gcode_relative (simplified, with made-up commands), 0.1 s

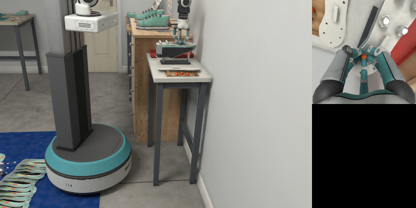R 581 262 966, 0 0 -100, 20 98 0, 14, tips 0 -15 146, 14 -4 146, 9 12 146, -9 12 146, -15 -5 146. Camera 830 -1531 1379, -20 88 -43, 97 23 3

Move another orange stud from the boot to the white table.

G91 G1 X0.0 Y0.0 Z2.6 A0.0 B0.0 C0.0 S0.0
